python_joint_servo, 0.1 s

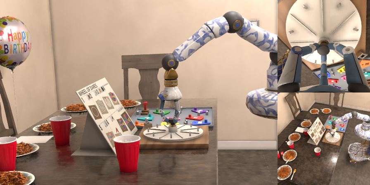R joints -39 55 -20 74 21 55 69, 567 263 852, 0 0 -100, 58 -81 0, 28, tips 0 -22 146, 19 10 146, -18 11 146. Torso joints 538. Base. Camera 403 2193 1292, 16 -97 -16, -99 -15 -5
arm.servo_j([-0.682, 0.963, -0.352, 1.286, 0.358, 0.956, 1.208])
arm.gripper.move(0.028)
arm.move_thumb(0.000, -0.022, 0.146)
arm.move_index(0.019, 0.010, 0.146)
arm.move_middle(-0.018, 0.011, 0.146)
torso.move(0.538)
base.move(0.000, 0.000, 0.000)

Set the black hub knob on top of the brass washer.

arm.servo_j([-0.738, 0.982, -0.447, 1.294, 0.457, 0.967, 1.613])
arm.gripper.move(0.013)
arm.move_thumb(0.000, 0.007, 0.130)
arm.move_index(-0.015, -0.012, 0.118)
arm.move_middle(0.015, -0.011, 0.120)
